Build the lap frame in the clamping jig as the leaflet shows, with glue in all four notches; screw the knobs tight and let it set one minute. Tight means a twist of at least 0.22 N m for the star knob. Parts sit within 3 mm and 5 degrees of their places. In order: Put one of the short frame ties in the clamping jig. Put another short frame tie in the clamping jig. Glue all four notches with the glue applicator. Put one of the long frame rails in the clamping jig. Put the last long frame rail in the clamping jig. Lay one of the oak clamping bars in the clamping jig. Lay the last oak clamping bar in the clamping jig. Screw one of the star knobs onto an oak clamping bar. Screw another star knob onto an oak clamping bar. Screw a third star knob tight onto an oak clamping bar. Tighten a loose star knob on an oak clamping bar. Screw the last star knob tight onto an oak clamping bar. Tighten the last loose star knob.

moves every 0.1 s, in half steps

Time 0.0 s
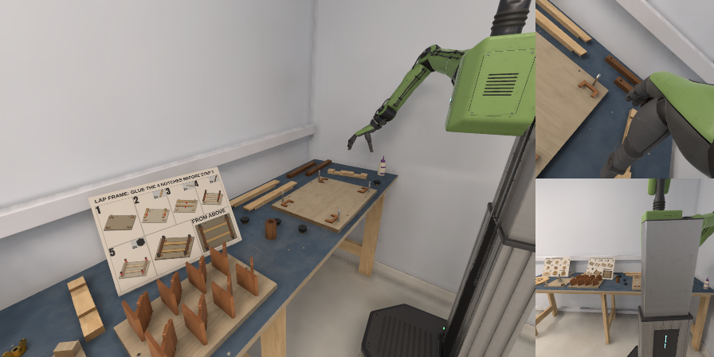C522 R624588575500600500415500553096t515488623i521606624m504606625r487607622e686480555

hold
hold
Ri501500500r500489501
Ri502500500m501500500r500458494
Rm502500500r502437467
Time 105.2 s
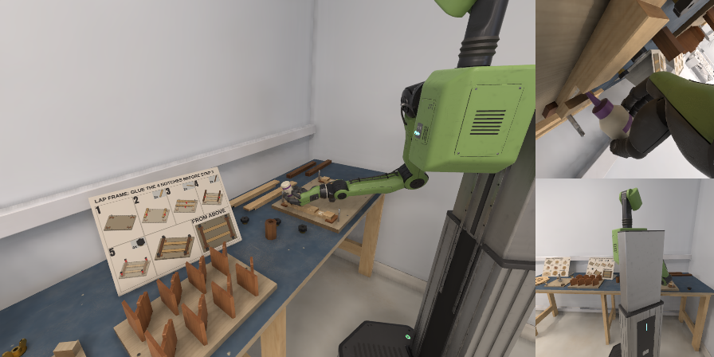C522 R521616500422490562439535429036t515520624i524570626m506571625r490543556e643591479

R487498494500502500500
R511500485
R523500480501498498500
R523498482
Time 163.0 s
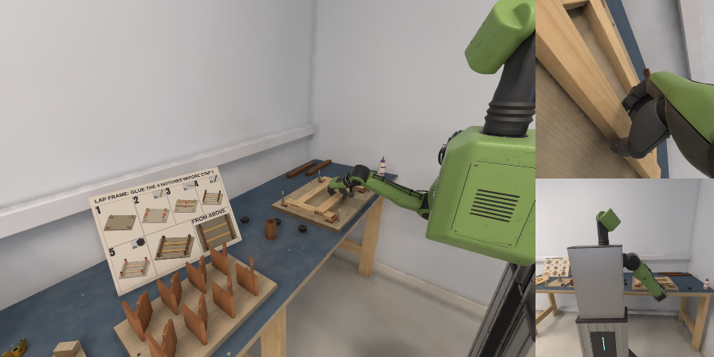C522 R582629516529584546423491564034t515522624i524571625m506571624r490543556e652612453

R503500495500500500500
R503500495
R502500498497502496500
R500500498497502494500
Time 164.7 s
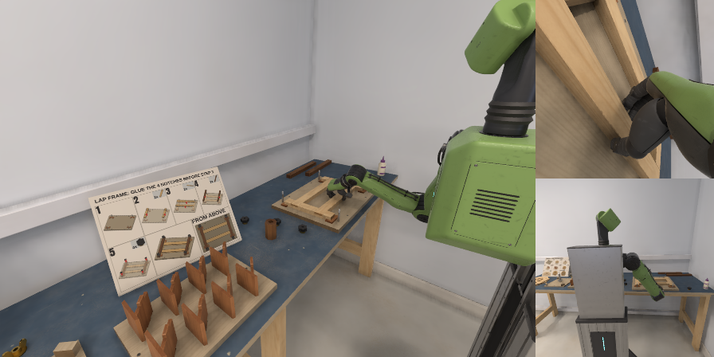C522 R582632516535583543422499563034t516522624i523571625m506571625r490543556e648614452

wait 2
R500502500t501512498i500494499m500493498
R500500500t501500500i501500500m500499500
Rt500499500i500502500m500501500
R500500500t500498500i500503500m500503500
R500498500t500497500i500504500m500504500
Rt500492500i500508500m500508500r500499502
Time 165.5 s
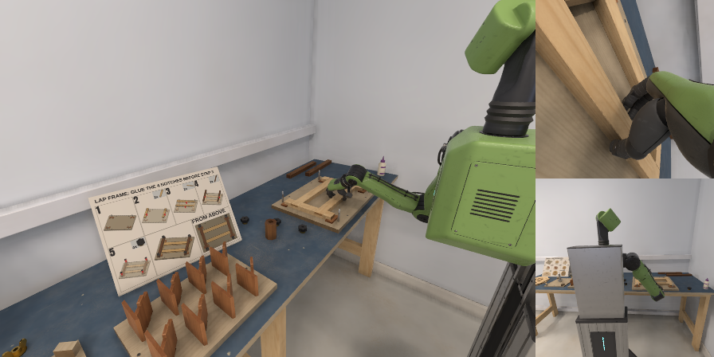C522 R582631516535583543422499563043t516518624i524576625m506576625r490543556e647614452

Rt500493500m500506500r500498506
R500498500t500496500i500504500r500498508
hold
Rr500499504
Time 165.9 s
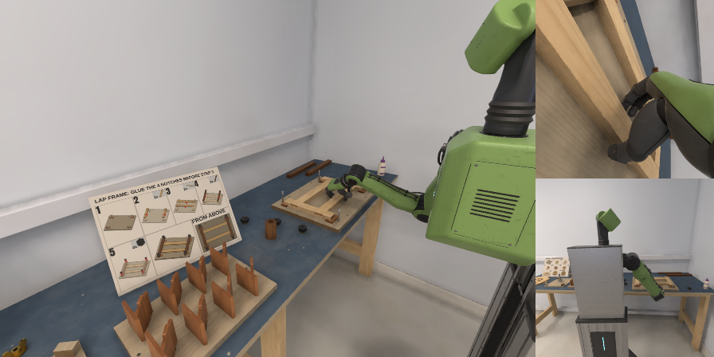C522 R582631516535583543422499563053t515513624i524581625m506581625r490540564e647614452

hold
R500490500r500500502e498492500
R500478500e498480500
R500470498e500472500
R500478498e500478500
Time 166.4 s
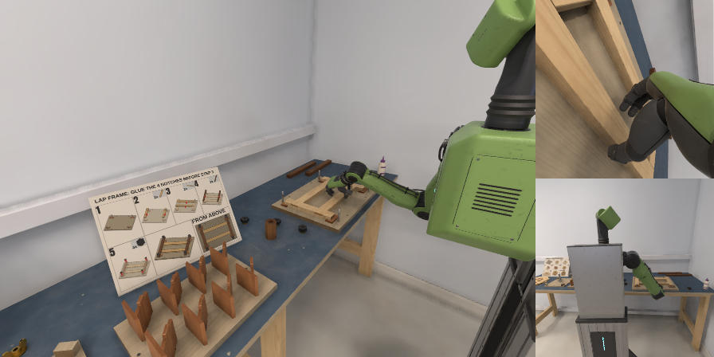C522 R582627516535583544422499563053t515513624i524581625m506581625r490540566e647610452

hold
hold
hold
hold
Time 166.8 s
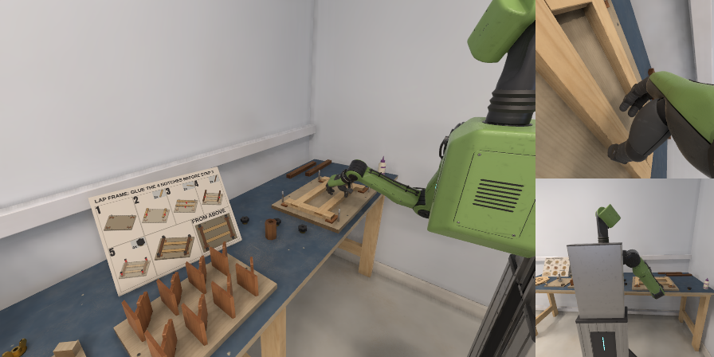C522 R582626516535583543422499563053t515513624i524581625m506581625r490540566e647609452

R503478504502504498500t500502500i500498500m500498500
R507458509502508498500t500506500r500500499
R516438516504514497500t500502500i500498500r500499500
R525426521504520497500t500507500i500496500m500497500r500500499
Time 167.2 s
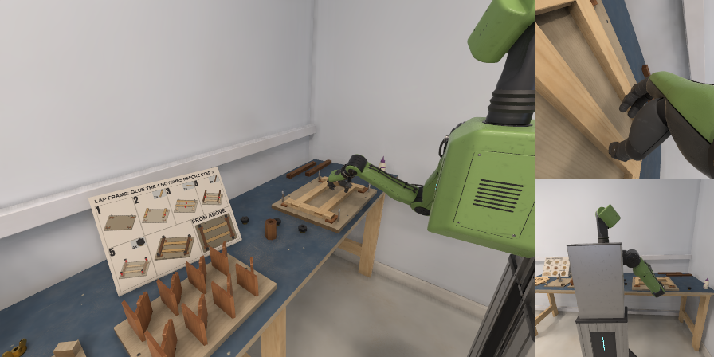C522 R583621517537582543425500566048t516516624i524580625m506579625r490540566e646606456

R532412524506524497500t499499500i500499500m500500501r500500501
R536408523506526497500m500501500
R535414519504524497500m500501500
R530428514504520497500t500498500i500501500
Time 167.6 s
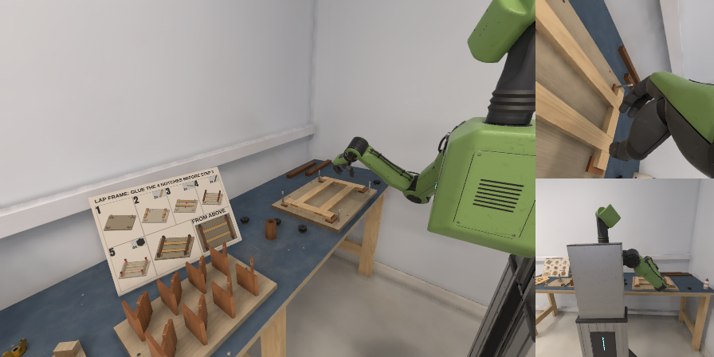C522 R590600522546580538439498579048t515516624i524578625m506579625r490540567e643599465

R520458509502512498500
hold
R504498501
R502500500
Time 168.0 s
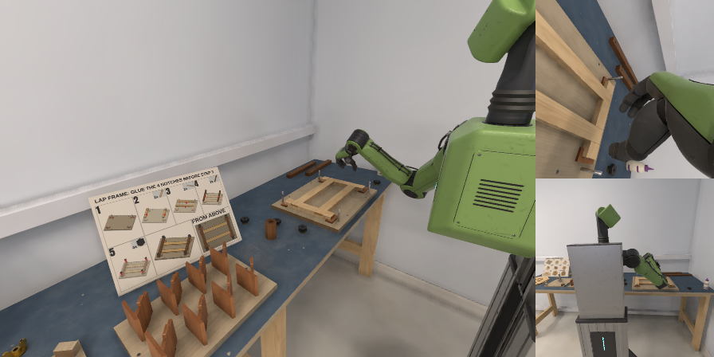C522 R593595523549580536443498582049t515515624i524579625m506579625r490540567e642596468

hold
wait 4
B500500501
B500500505
B500500512
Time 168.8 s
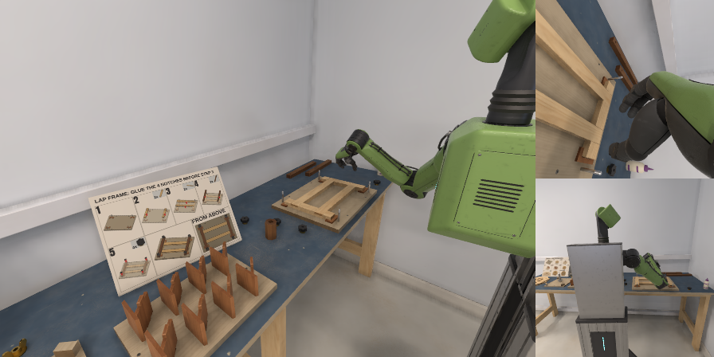C522 R593595522549579536443498582049t515515624i524579625m506579625r490540567e642596468

B500500520
R498500498 B500500528
B500500534
B500500539
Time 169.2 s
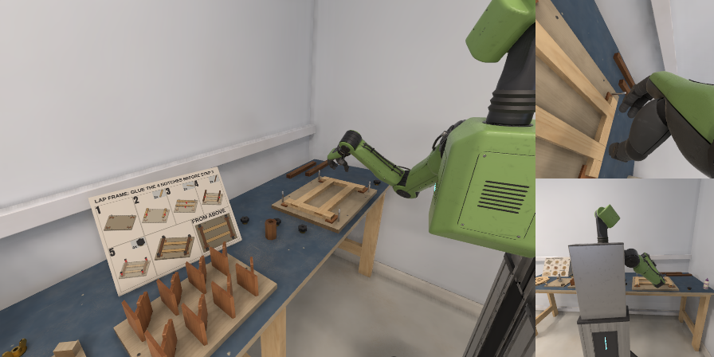C522 R580595520546580539437498577049t515515624i524579625m506579625r490540567e633596469

B500500545
B500500551
R498500498 B500500557
B500500562
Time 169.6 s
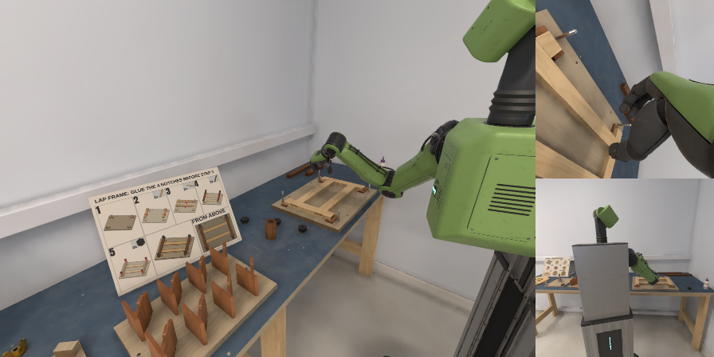C522 R557595512540580546426498567049t515515624i524579625m506579625r490540567e617596470

B500500566
B500500570
B500500574
R498500500 B500500578
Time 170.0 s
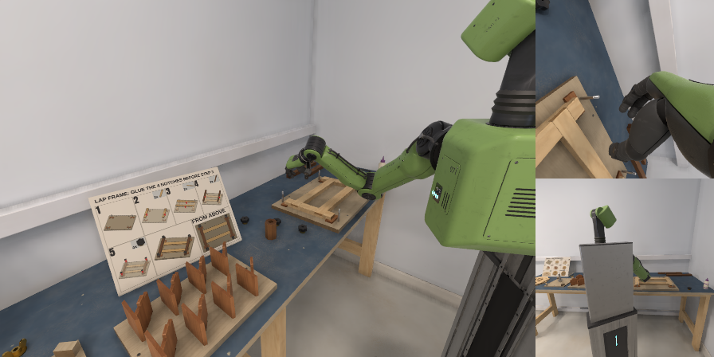C522 R528595495529580553414498551049t515515624i524579625m506579625r490540567e595596466

B500500581
B500500583
B500500585
B500500586
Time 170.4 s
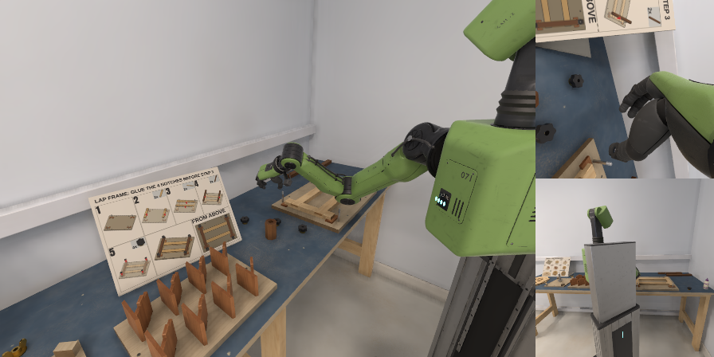C522 R501595472518580558405498531049t515515624i524579625m506579625r490540567e570596456

B500500587
B500500588
B500500587
B500500587
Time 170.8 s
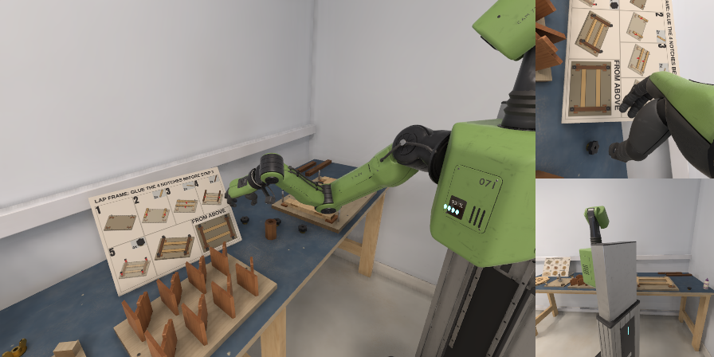C522 R474595433500580560400498503049t515515624i524579625m506579625r490540567e547596440

B500500585
B500500583
B500500581
B500500577
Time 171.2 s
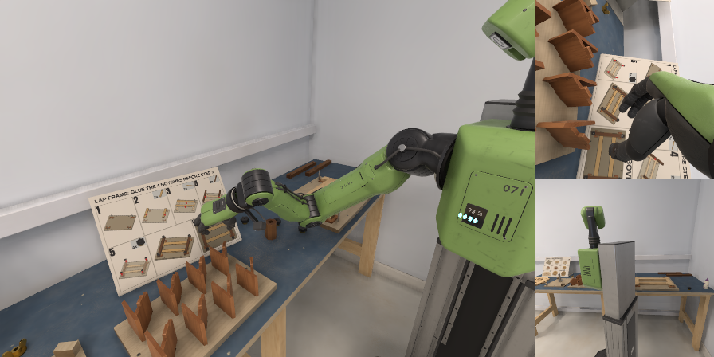C522 R461595394486580559402498478049t515515624i524579625m506579625r490540567e530596419

B500500574
B500500570
B500500566
B500500561
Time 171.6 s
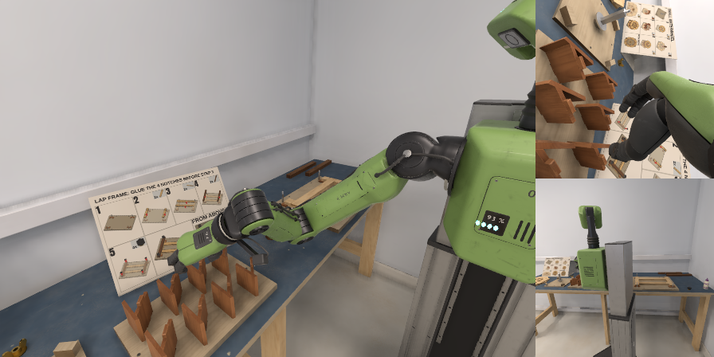C522 R457595364475580555408498461049t515515624i524579625m506579625r490540567e519596399

B500500556
B500500550
B500500544
B500500538
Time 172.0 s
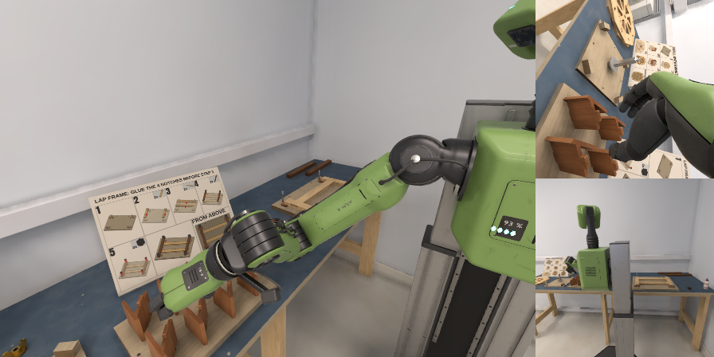C522 R459595337466580550416498446049t515515624i524579625m506579625r490540567e515596382

R500500502 B500500532
B500500526
B500500519
B500500512
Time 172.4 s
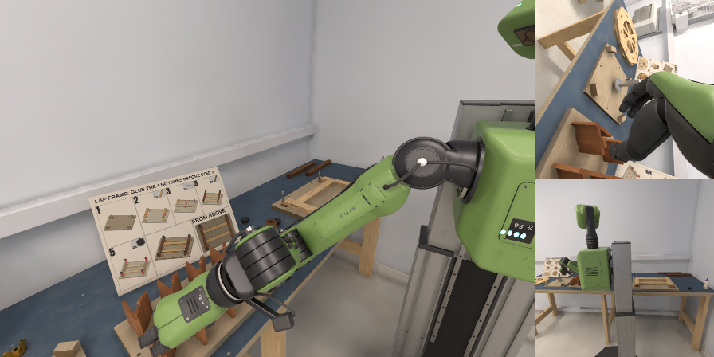C522 R462595322462580547421498439049t515515624i524579625m506579625r490540567e513596374

hold
B497500501
B490500499
R502498502 B482500499
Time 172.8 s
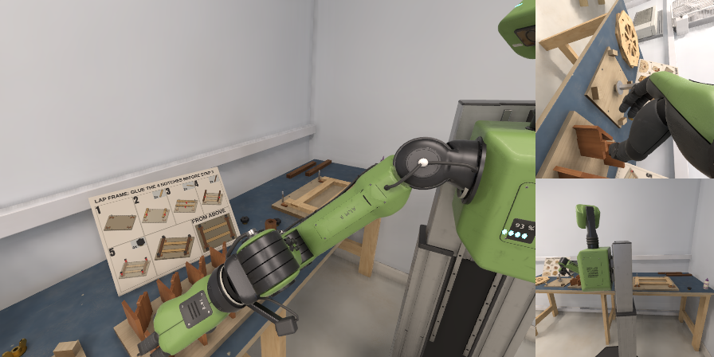C522 R462595321461579547422498438049t515515624i524579625m506579625r490540567e514596374

B474500500
B466500500
B459500500
B453500500
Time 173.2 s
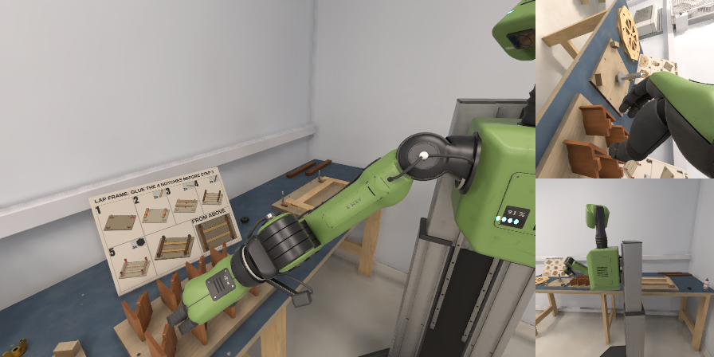C522 R469595332461579547421498438049t515515624i524579625m506579625r490540567e521596386

B447500500
B441500501
B437500501
B433500501
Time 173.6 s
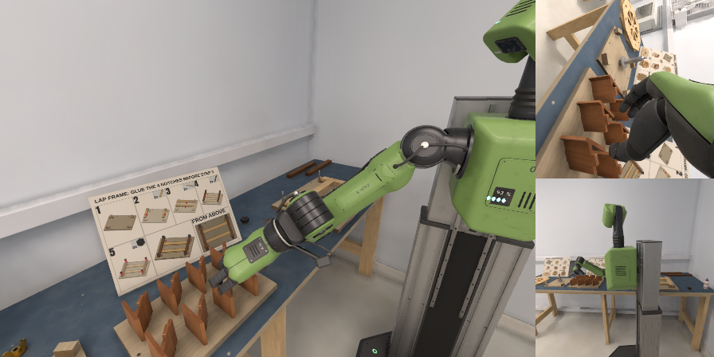C522 R483595354461579547422498438049t515515624i524579625m506579625r490540567e534596407

B430500500
B428500500
B427500500
B426500501
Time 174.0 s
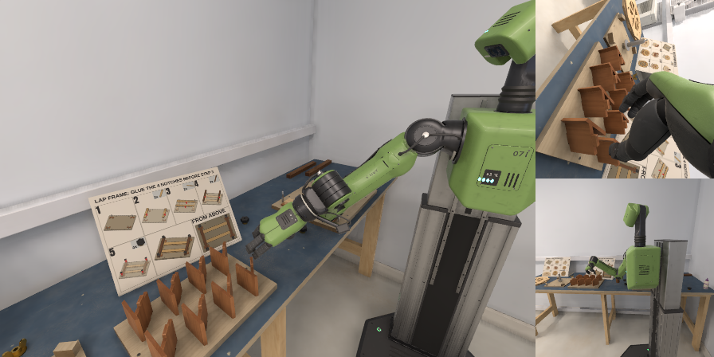C522 R496595377461580547422498438049t515515624i524579625m506579625r490540567e550596432

R500500500 B427500501
B428500501
B431500500
B434500500
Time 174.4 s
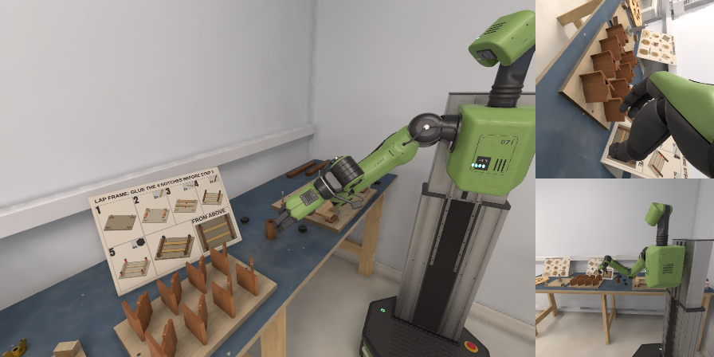C522 R515595406461580546422498438049t515515624i524579625m506579625r490540567e566596458

B439500500
B443500500
B449500500
B455500501
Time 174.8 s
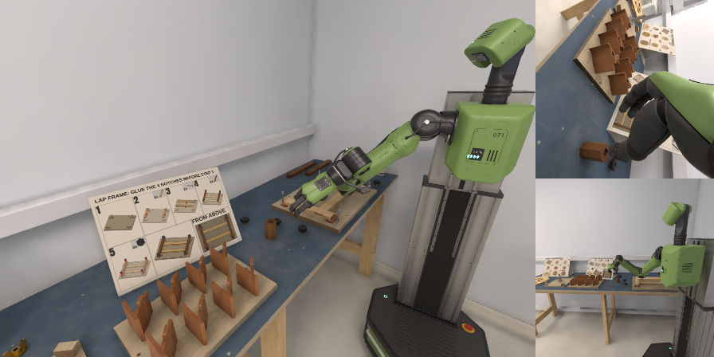C522 R527595427461580546422498438049t515515624i524579625m506579625r490540567e578596479

B462500501
B469500500
B477500500
B484500500
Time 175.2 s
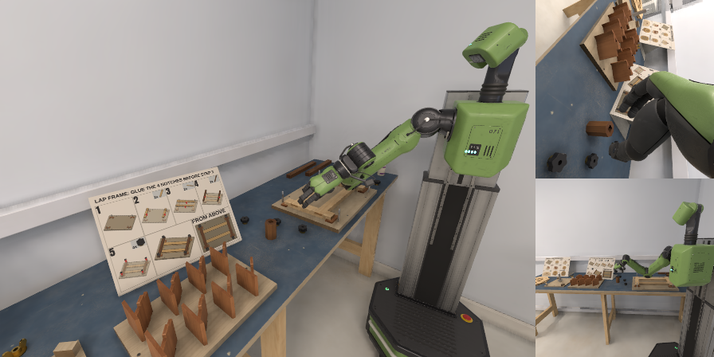C522 R535595439461580546422498438049t515515624i524579625m506579625r490540567e585596491

B492500500
B498500496
B501500488
B501500476
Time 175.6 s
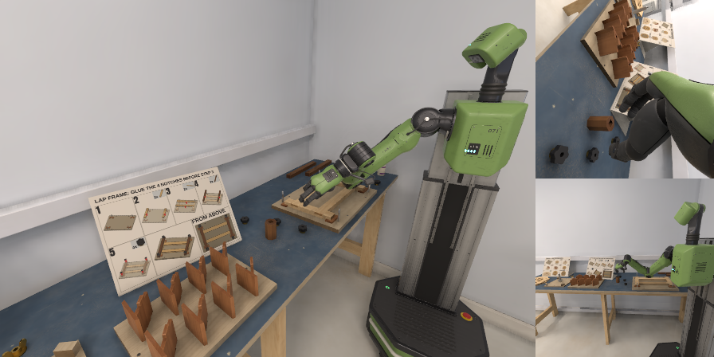C522 R535595441461579547421498438049t515515624i524579625m506579625r490540567e587596494

B500500465
R500498504 B500500455
B500500445
R500500502 B500500437
